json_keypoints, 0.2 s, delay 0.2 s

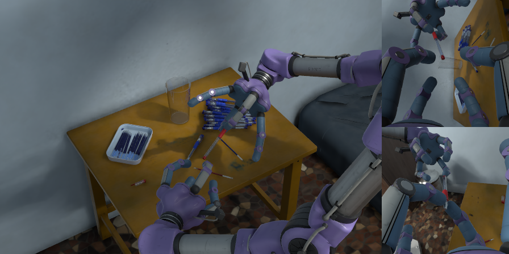R 565 -54 221, 7 97 -22, 54 -22 -81, 4, tips 0 -12 163, 116 0 177, 0 12 163, -116 0 177. L 552 110 200, 20 -97 -12, -84 -11 -54, 64, tips 0 47 179, 36 0 179, 0 -37 179, -38 0 179. Camera -64 1067 1420, 40 -61 -68, -85 -53 -3
{"right": {"points": [557.3, -170.7, 247.4, 559.1, -51.4, 230.3, 571.9, -56.6, 211.2], "thumb": [0.0, -11.6, 162.7], "index": [116.0, 0.0, 177.1], "middle": [0.0, 11.6, 162.9], "ring": [-116.0, 0.0, 177.1]}, "left": {"points": [528.1, 227.1, 213.5, 517.4, 105.8, 177.2, 587.5, 115.0, 222.0], "thumb": [0.0, 46.7, 179.2], "index": [36.2, 0.0, 179.4], "middle": [-0.3, -36.6, 179.4], "ring": [-37.9, 0.0, 179.4]}}

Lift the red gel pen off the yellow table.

{"right": {"points": [557.2, -181.4, 255.3, 553.9, -62.3, 237.7, 564.9, -66.2, 220.9], "thumb": [0.0, -4.5, 157.5], "index": [115.6, 0.0, 177.3], "middle": [0.0, 0.6, 154.9], "ring": [-115.6, 0.0, 177.3]}, "left": {"points": [517.1, 221.5, 210.2, 520.6, 100.5, 190.3, 562.7, 107.8, 217.1], "thumb": [0.0, 26.5, 179.0], "index": [22.7, 0.0, 179.4], "middle": [-0.3, -23.0, 179.4], "ring": [-24.2, 0.0, 179.4]}}
